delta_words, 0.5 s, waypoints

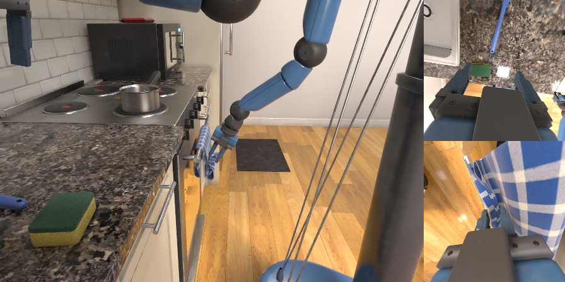R 7 506 1085, -43 90 8, -88 -44 16, 25. L -308 51 434, -17 99 1, 8 0 100, 94. Camera 1204, 0 37 93, 100 0 0

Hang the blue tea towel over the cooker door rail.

R right 12 up 13 near 1 tipaway 0 open 13 L right 0
